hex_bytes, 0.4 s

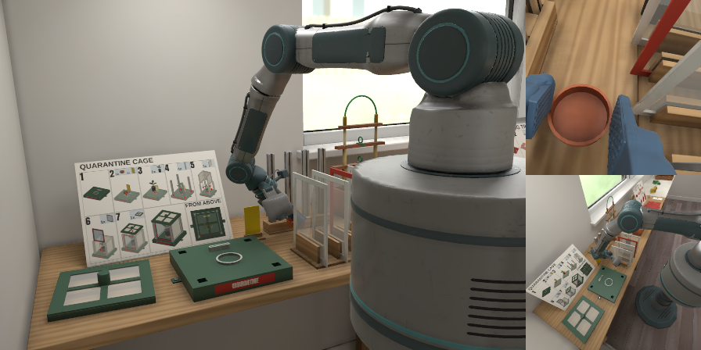R 99 406 1235, 68 71 20, 28 0 -96, 53. Base. Camera 477, -1 21 98, 100 3 0

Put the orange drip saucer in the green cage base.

66E9583C78FA80A726847800800800
